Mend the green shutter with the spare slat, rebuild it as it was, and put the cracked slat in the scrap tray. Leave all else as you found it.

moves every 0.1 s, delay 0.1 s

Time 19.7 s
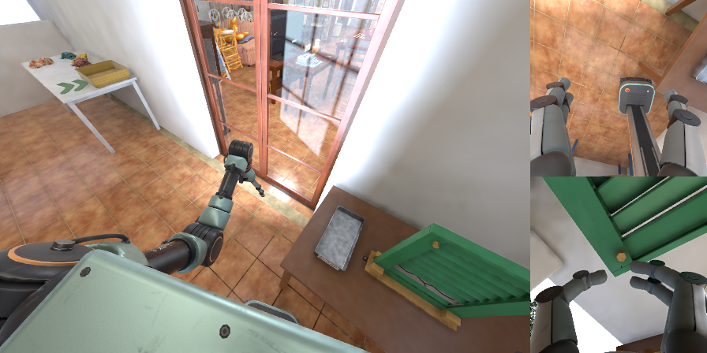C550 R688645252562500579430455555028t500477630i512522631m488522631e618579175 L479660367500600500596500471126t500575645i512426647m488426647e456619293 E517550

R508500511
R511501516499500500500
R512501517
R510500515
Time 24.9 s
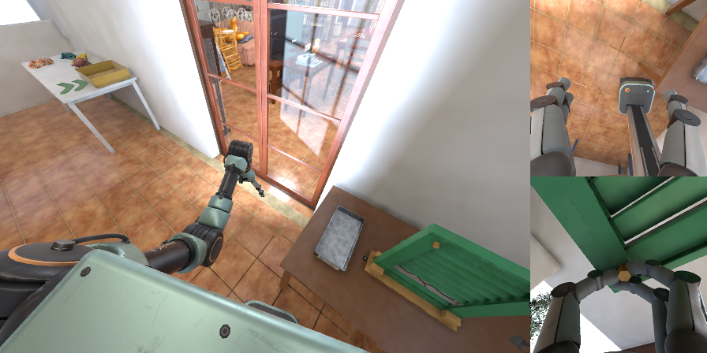C550 R694646260562500578430456556000t500494630i512517631m488498629e617586179 L478660367500600500596500471126t500575645i512426647m488426647e455620293 E517550

hold
hold
R495500496513500517500
R494501495522500528500
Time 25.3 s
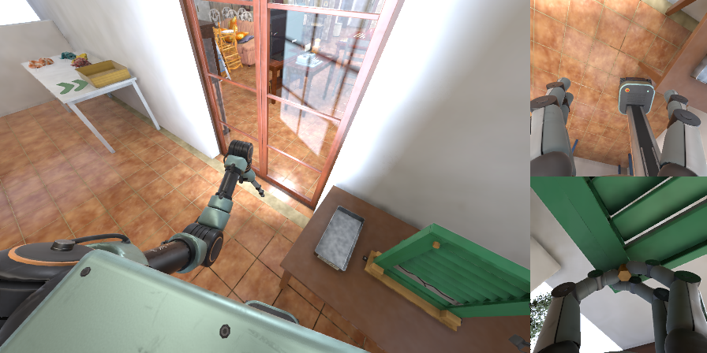C550 R694646260562500578430455556000t500494630i512517631m488498629e617586179 L478660367500600500596500471126t500575645i512426647m488426647e455620293 E517550

R494499494507500508500
R493497493484500479500
R492495493471499462500
R492495493472499464500
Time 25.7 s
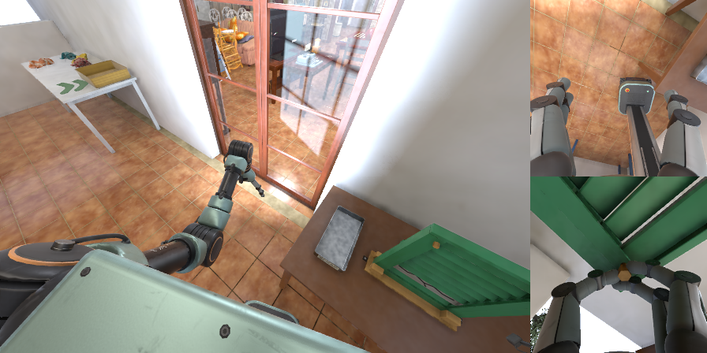C550 R693646259562500578434447553000t500494630i512517631m488498629e617585178 L478660367500600500596500471126t500575645i512426647m488426647e455620293 E517550

R493498493492500490500
R493500492517500521500i500486492
R493502492530500538500
R493501493529500537500
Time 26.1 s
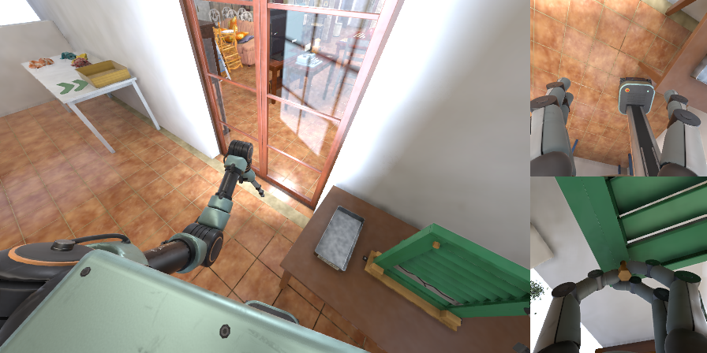C550 R691646257562500578427464558000t500494630i512518632m488498629e617584177 L478660367500600500596500471126t500575645i512426647m488426647e455620293 E517550

R493499493508500510500
R494496493484499479500
R494495494470499463500
R494496496472499464500
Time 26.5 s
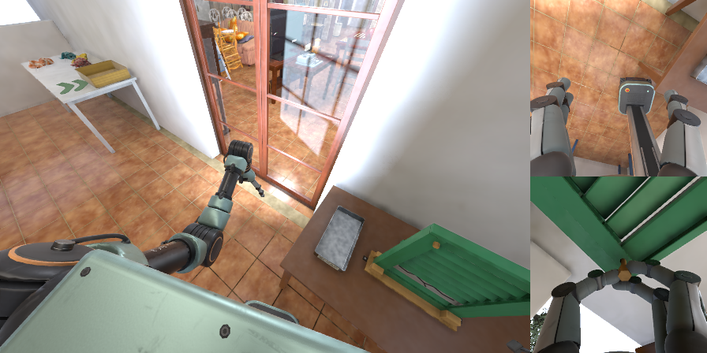C550 R690646255562500578433447553000t500494630i512518632m488498629e617583176 L478660367500600500596500471126t500575645i512426647m488426647e455620293 E517550

R495498496493500491500
R497500497517500521500
R498501498531500539500
R498501499529500537500
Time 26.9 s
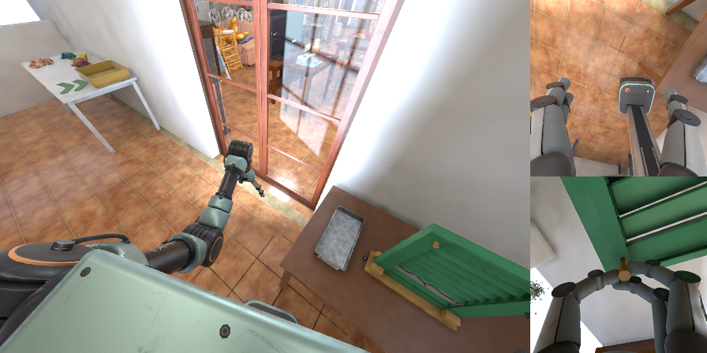C550 R690646255562500578427464558000t500494630i512518631m488498629e617582176 L478660367500600500596500471126t500575645i512426647m488426647e455620293 E517550

R498499499507500508500
R498497499485499480500t500511493i500487493m500493496
R498496499483499478500t500507496i500490495m500496498
R498497499492500490500t500505497i500492496m500498499
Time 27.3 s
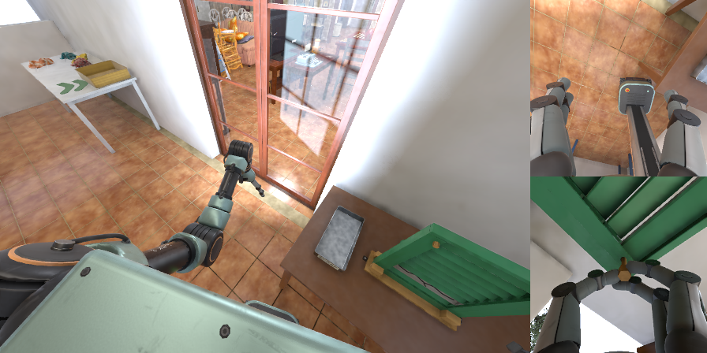C550 R690646255562500578434446552000t500494630i512517631m488498629e617583176 L479660367500600500596500471126t500575645i512426647m488426647e455619293 E517550

Rt500506496m500497498
R498498499500500500500
R498498499
hold
